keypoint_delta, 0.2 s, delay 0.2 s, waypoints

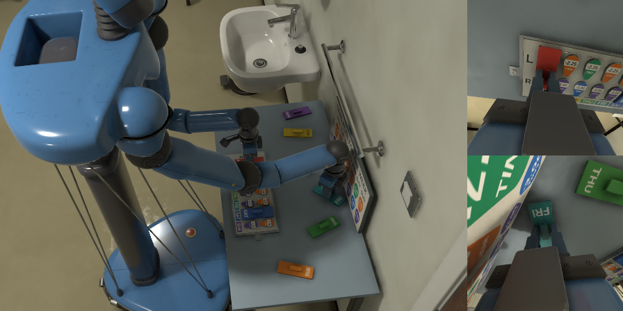R 278 1417 957, 0 100 0, -64 0 -77, 26. L 2 1410 1102, 0 100 0, 10 0 -100, 13. Base. Camera 1440, -3 78 62, 100 4 0

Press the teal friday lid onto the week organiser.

R502502501488501485510501513 L500501500501500491500500509 B501500500
